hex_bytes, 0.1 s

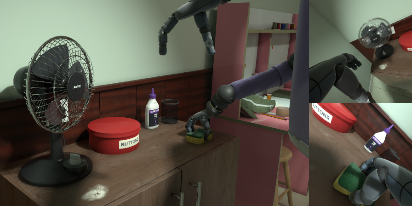R 181 406 1114, 0 100 0, -75 0 66, 44, tips 17 7 105, 26 66 107, 7 66 107. L 69 42 640, 0 100 0, 100 0 5, 83, tips 17 11 104, 26 -92 107, 7 -92 107. Camera 1225, 1 24 97, 100 -2 0

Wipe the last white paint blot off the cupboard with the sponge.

81E7FC806800800800A4F8008008008008008008008008008028037FF800800800000800800800800800800800800800
